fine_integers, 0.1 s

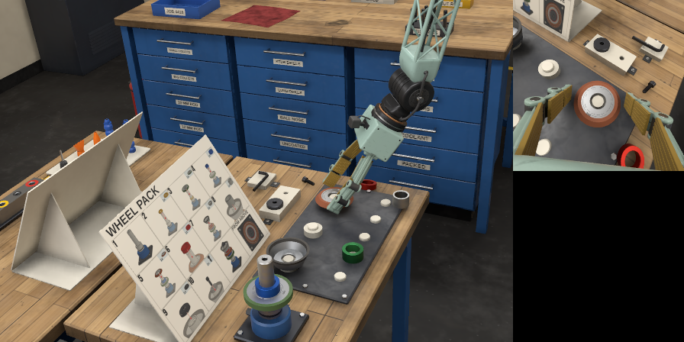R 821 41 36, 51 26 -82, 47 -88 0, 114. Camera 239 1397 977, 44 -74 -50, -88 -46 -9
82107,4100,3598,-27849,-6937,-8779,11395

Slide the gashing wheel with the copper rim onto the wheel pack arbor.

82103,4105,3596,-27859,-6935,-8767,8688
